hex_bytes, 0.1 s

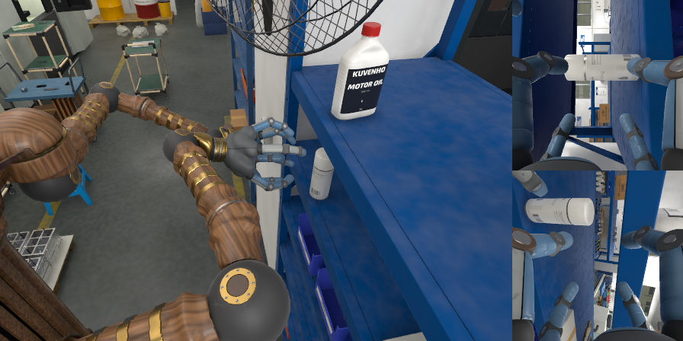R 79 505 645, 91 31 27, 41 -66 -63, 100, tips 0 -60 179, 59 0 179, 0 59 179, -60 0 179. L 90 647 800, 89 0 -45, -32 71 -63, 116, tips 0 68 179, 68 0 179, 0 -68 179, -68 0 179. Camera 746, -1 65 76, 100 1 0

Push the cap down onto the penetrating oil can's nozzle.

7FE8028088008008007CD8008008008008008008008008008008008008027F47DA80080080067D800800800800800800800800800800800800
